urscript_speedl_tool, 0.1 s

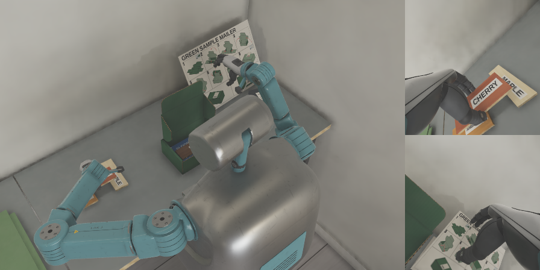R 89 1051 1230, -30 87 39, -53 -50 69, 72, tips 15 4 124, 21 90 125, 4 90 126. L -392 1273 880, -4 100 5, 60 6 -79, 49, tips 15 -11 124, 20 -76 125, 4 -76 125. Base. Camera 2181, 1 75 66, 100 -1 0

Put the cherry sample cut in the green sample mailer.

speedl(in_tool([0.000, 0.000, 0.000, 0.00, 0.00, 0.00]), a=5) # right
rq_move(65) # right
set_thumb([0.000, 0.000, 0.000]) # right
set_index([0.000, 0.000, 0.000]) # right
set_middle([0.000, 0.000, 0.000]) # right
speedl(in_tool([0.179, 0.128, -0.054, 0.13, 0.04, -0.05]), a=5) # left
rq_move(162) # left
set_thumb([0.000, 0.000, 0.000]) # left
set_index([0.000, 0.000, 0.000]) # left
set_middle([0.000, 0.000, 0.000]) # left
set_base([0.000, 0.000, 0.00])
